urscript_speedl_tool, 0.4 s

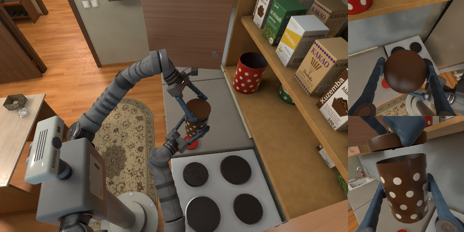R 77 722 503, 68 0 73, 73 0 -68, 103. L 78 618 502, 59 77 -26, -42 1 -91, 109. Camera 2040, -3 80 60, 100 4 0

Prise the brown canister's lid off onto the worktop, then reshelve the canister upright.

speedl(in_tool([0.000, 0.000, 0.000, 0.00, 0.00, 0.00]), a=5) # right
rq_move(63) # right
speedl(in_tool([0.007, 0.002, -0.009, -0.02, 0.01, -0.01]), a=5) # left
rq_move(50) # left
